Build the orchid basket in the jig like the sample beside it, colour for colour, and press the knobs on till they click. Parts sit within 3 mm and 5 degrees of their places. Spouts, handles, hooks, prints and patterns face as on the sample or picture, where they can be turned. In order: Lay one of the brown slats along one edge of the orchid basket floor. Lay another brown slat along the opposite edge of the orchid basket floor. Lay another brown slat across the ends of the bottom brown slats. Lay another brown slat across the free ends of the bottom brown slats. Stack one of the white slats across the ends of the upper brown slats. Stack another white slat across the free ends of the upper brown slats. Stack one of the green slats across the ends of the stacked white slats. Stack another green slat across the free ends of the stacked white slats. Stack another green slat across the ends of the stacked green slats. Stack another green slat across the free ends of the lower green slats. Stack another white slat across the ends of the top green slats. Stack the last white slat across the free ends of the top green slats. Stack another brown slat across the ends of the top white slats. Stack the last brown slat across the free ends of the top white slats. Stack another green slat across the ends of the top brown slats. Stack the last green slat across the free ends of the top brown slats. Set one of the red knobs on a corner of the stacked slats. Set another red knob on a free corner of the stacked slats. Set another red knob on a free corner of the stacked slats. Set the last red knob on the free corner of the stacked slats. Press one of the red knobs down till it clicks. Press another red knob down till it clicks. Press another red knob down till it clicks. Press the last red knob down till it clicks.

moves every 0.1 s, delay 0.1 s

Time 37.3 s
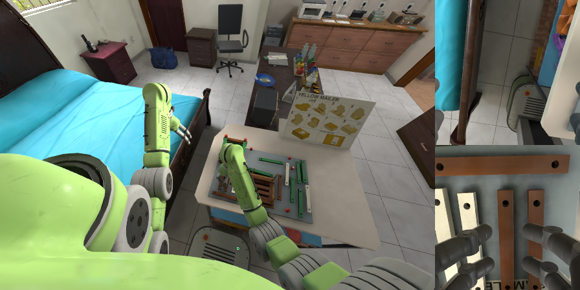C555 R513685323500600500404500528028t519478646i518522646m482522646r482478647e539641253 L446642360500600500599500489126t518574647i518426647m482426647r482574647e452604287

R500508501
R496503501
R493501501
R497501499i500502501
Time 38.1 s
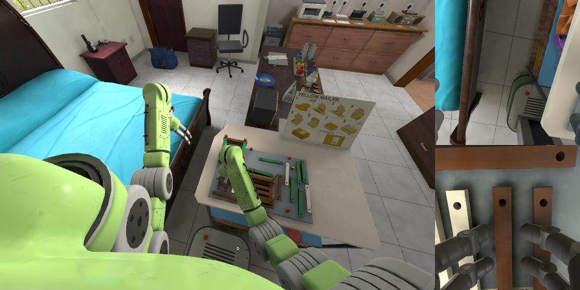C555 R512689324499600500404499529026t519478646i518521646m482521647r482478647e539642253 L446642360500600500599500489126t518574647i518426647m482426647r482574647e452604287

Ri500504501
Rm500502500
Ri500503501
hold
Rt500502500i500499501m500498500r500502500
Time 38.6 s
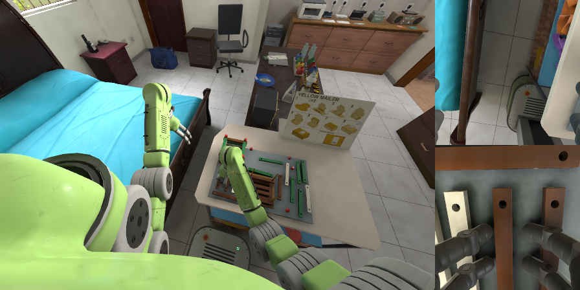C555 R512689324500600500404500528028t519478646i518522647m482523647r482478646e539642253 L446642360500600500599500489126t518574647i518426647m482426647r482574647e452604287

Rt500504500i500495500m500495500r500505500
R500500500t500504500i500495500
Rt500504500i500494499m500495500r500505500
Rt500504500i500494499m500495500r500505500
R502500499t500504500i500494500
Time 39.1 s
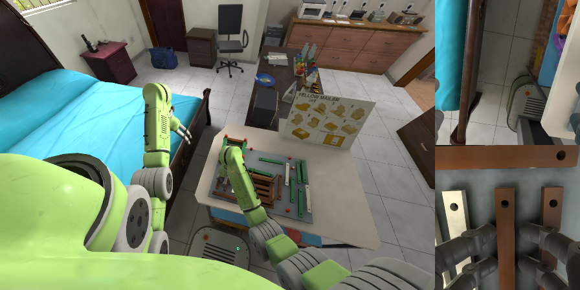C555 R512689324500600500404500529017t519484646i518517647m482517647r482484647e539642253 L446642360500600500599500489126t518574647i518426647m482426647r482574647e452604287

Rt500502499i500496498m500495498r500505498
Rt500509496i500487494m500485494r500514494
R501497499t500515493i500478489m500477489r500522489
R502488498t500516492i500477489m500475488r500523488
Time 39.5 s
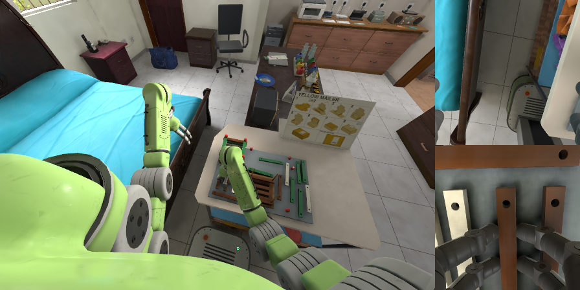C555 R513689324500600500404500528012t519486645i518514645m482514646r482486646e539641253 L446642360500600500599500489126t518574647i518426647m482426647r482574647e452604287

R505479496r500524489
R514471492t500515493
R523465488500499500500
R529464485
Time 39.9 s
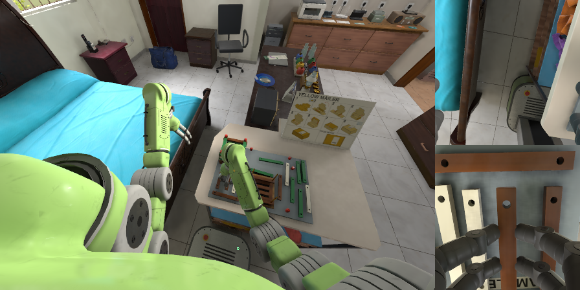C555 R517679322500600500404499528011t519487645i518514645m482514646r482487646e541640251 L446642360500600500599500489126t518574647i518426647m482426647r482574647e452604286

R531465484
R532466484
R531468484499499499500
R525475487
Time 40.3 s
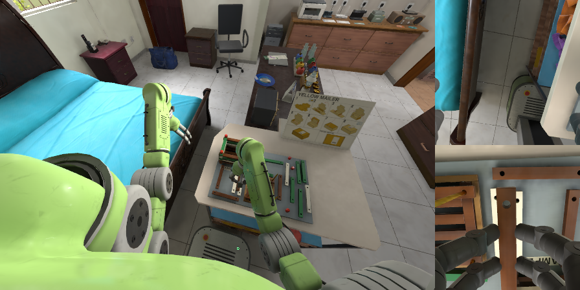C555 R530664316499600501404499527011t519487645i518514645m482514646r482487646e545628244 L446642360500600500599500489126t518574647i518426647m482426647r482574647e452603287

R517483491
R509491495
hold
hold
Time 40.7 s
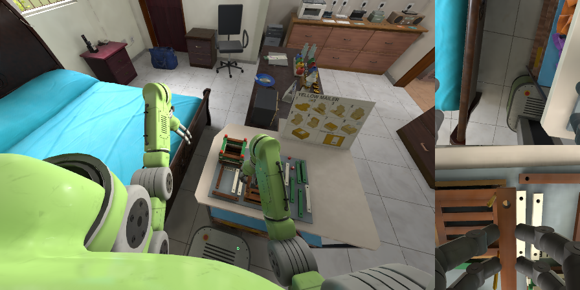C555 R536658313500600500404500527011t519487645i518514645m482514646r482487646e547623242 L446642360500600500599500489126t518574647i518426647m482426647r482574647e452604287

hold
hold
hold
R505501498
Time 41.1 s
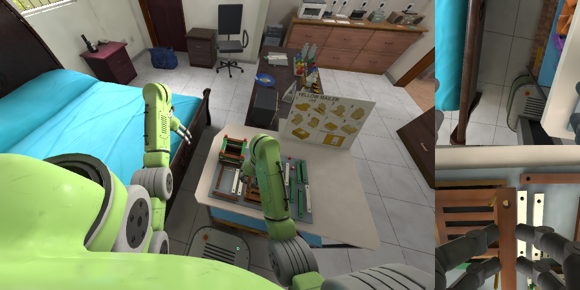C555 R536658312500600500404500527011t519487645i518514645m482514646r482487646e547623241 L446642360500600500599500489126t518574647i518426647m482426647r482574647e452604287

R510503499
R512504499e502501498
R511504499e502500497
R506506498e501501498
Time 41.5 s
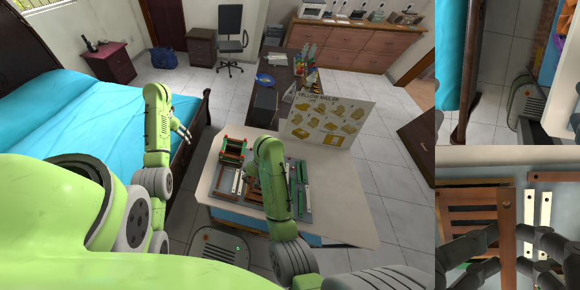C555 R540660312500600500404500527011t519487645i518514645m482514646r482487646e547624240 L446643360500600500599500489126t518574647i518426647m482426647r482574647e452604287

R502507499e501503498
R500510499e500504498
R500514499e500506496
R500523499
